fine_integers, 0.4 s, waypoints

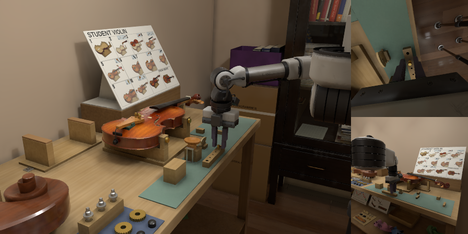R 548 -220 26, 0 0 -100, -99 14 0, 22. Base. Camera 336 758 464, 33 -88 -33, -94 -35 0
54826,-22017,2625,20648,-23673,-37,2155,0,0,0

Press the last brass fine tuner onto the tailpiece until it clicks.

54834,-22017,2646,20653,-23674,-25,0,1,0,0
